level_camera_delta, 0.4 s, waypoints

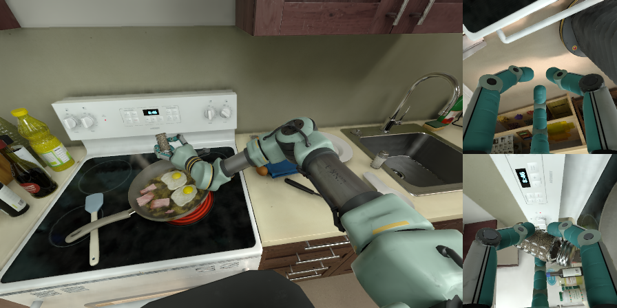R -236 409 541, -71 1 70, -45 77 -45, 34, tips 0 -16 146, 15 11 147, -35 21 149. L -437 362 77, 0 100 0, 96 0 27, 20, tips 0 18 147, 15 -9 147, -15 -9 147. Base. Head -15 40. Camera 649, 0 64 76, 100 0 0

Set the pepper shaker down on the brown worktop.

R501502500500500500485t500504498i493503498m516490496 L500501501500500500499t500500499i500500500m500500500 B500500500 E500500
